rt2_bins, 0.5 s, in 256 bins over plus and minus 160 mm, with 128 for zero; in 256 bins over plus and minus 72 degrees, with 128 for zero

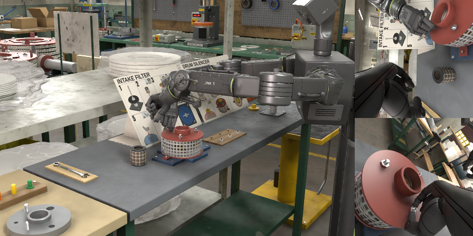R 605 55 83, 18 4 -98, -22 98 0, 2, tips 15 29 90, 15 50 91, 6 36 59, -8 34 53, -18 33 48. L 639 258 182, 52 25 -82, -42 91 0, 11, tips 15 -23 90, 15 -56 92, 6 -37 62, -8 -34 56, -18 -33 50. Base. Camera 388 1690 614, 11 -95 -28, -99 -12 1

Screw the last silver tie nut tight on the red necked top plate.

0 129 126 128 128 128 87 255 128 129 128 128 127 128 128 128 126 128 128 126 128 128 126 128 128 128 128 128 128 221 128 128 128 128 128 128 128 128 128 128 128 128 128 128 128 128 128 128
